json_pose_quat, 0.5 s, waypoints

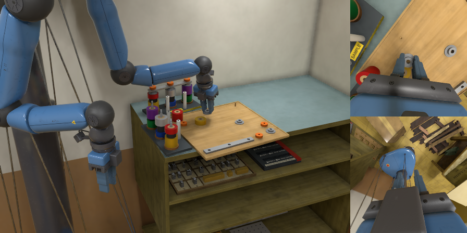R 240 -239 124, 0 0 -100, -15 -99 0, 30. L 443 438 59, 9 23 -97, 93 -36 0, 23. Base. Camera 623 -1094 808, -19 87 -46, 98 20 -1
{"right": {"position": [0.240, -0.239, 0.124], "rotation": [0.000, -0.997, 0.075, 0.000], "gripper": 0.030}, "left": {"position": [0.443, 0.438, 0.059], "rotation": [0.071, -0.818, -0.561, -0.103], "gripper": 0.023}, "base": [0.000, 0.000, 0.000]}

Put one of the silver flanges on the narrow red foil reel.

{"right": {"position": [0.239, -0.239, 0.124], "rotation": [0.001, -0.997, 0.075, 0.000]}, "left": {"position": [0.389, 0.297, 0.162], "rotation": [0.057, -0.892, -0.433, -0.112], "gripper": 0.015}}
